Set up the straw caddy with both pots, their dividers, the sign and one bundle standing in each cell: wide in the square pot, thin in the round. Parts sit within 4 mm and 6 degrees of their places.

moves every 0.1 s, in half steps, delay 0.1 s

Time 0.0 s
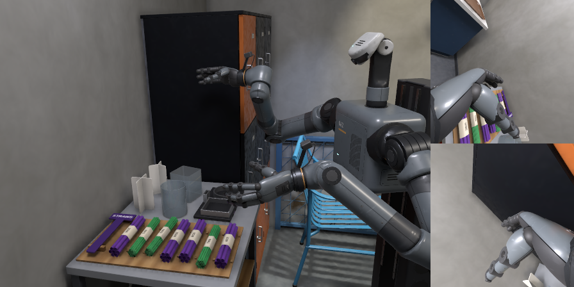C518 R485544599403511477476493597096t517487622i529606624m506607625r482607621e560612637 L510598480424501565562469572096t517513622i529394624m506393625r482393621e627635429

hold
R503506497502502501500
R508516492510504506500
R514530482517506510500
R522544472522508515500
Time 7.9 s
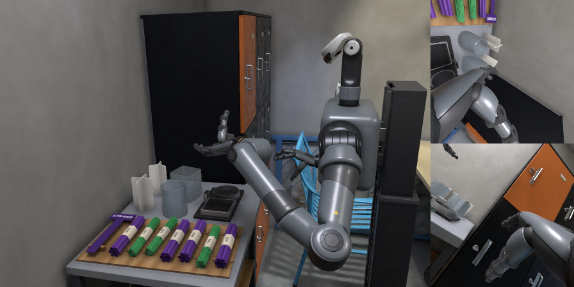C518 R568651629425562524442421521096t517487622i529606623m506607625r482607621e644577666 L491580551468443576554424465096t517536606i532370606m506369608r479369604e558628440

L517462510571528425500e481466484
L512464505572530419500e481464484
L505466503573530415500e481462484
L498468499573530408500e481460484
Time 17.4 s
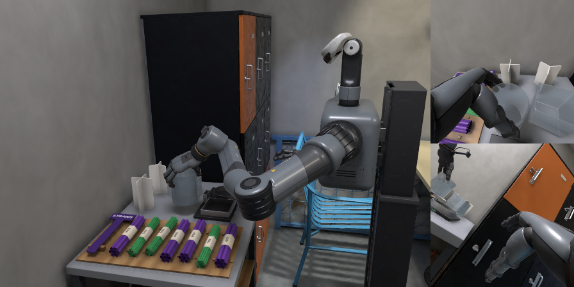C518 R568651629425562524442421521096t517487622i529606623m506607625r482607621e644577666 L464628563494587548598496520089t517514621i528409626m506410625r484415621e517603459

L597474545495534495500t498488502
L591480557493532496500
L588486568493532498500
L582494578495532497500t498490502i500508501m500519498
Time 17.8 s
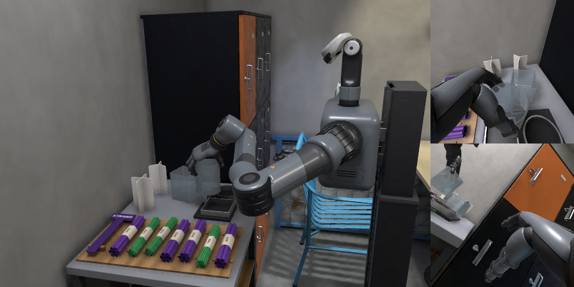C518 R568651629425562524442421521096t517487622i529606623m506607625r482607621e644577666 L485623572507590544600494497088t518513621i528408626m506409625r484416621e515601461

L571504583495532495500e471506572
L554522573495528495500t497491501i500508501m500520497e479508561
L531542548498518499500i500508501m500522497e493516537
L514542523500508500500
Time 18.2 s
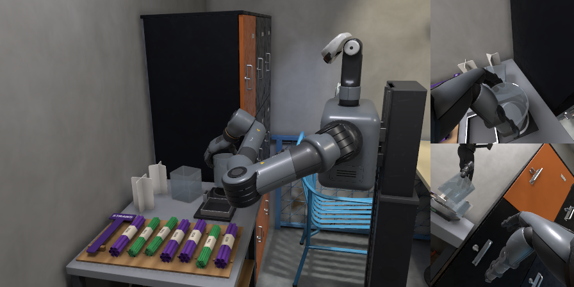C518 R568651629425562525442421521096t517487622i529606623m506607625r482607621e644577666 L500624588518591537596491475088t517513621i528408626m506409626r484416621e509602476

L503522505i500508500m500520497
hold
hold
R500500500
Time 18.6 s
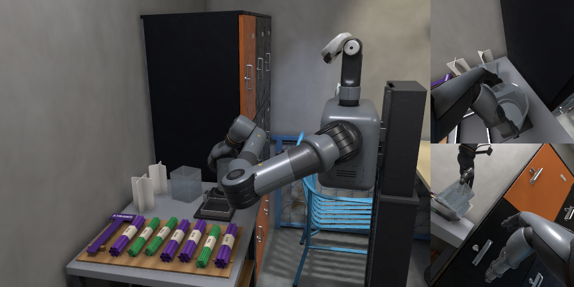C518 R568651629425562525442421521096t517487622i529606623m506607625r482607621e644577666 L502630591520591536595491472088t517513621i528408626m506409626r484416621e509605478

R500500500
hold
Li500508501
hold
L494500502498502499500
